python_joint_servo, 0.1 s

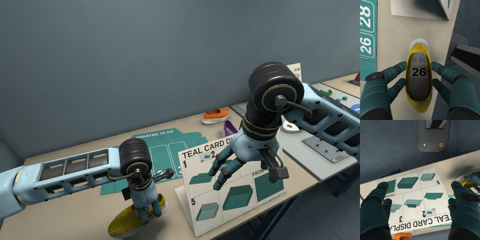R joints 75 53 -53 126 -82 115 162, 365 -190 321, 0 0 -100, 0 100 0, 112, tips 19 -66 131, 19 66 131, -19 66 131, -19 -66 131. L joints 75 29 -87 107 -104 90 -81, 409 49 148, 0 -1 -100, -94 -34 0, 39, tips 19 26 131, 19 -30 131, -19 -35 131, -19 31 131. Torso joints 811. Base. Head -8 37. Camera 140 -12 666, 79 -11 -60, -14 -99 0
right.servo_j([1.315, 0.928, -0.929, 2.204, -1.431, 2.010, 2.828])
right.gripper.move(0.112)
right.move_thumb(0.019, -0.066, 0.131)
right.move_index(0.019, 0.066, 0.131)
right.move_middle(-0.019, 0.066, 0.131)
right.move_ring(-0.019, -0.066, 0.131)
left.servo_j([1.311, 0.499, -1.514, 1.874, -1.815, 1.566, -1.422])
left.gripper.move(0.039)
left.move_thumb(0.019, 0.026, 0.131)
left.move_index(0.019, -0.030, 0.131)
left.move_middle(-0.019, -0.035, 0.131)
left.move_ring(-0.019, 0.031, 0.131)
torso.move(0.811)
base.move(0.000, 0.000, 0.000)
head.move(-0.139, 0.642)

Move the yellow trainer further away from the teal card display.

left.servo_j([1.351, 0.412, -1.492, 1.945, -1.770, 1.637, -1.340])
left.gripper.move(0.024)
left.move_thumb(0.019, 0.005, 0.124)
left.move_index(0.019, 0.003, 0.119)
left.move_middle(-0.019, -0.001, 0.121)
left.move_ring(-0.019, -0.001, 0.120)
